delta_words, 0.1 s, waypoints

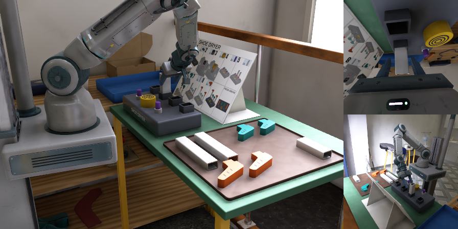R -20 413 1435, -32 71 63, -89 1 -46, 54. Base. Camera 560, -1 36 93, 100 2 0

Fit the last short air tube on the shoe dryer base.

R right 50 up 18 near 53 tipnear 7 tipright 3 B500500500
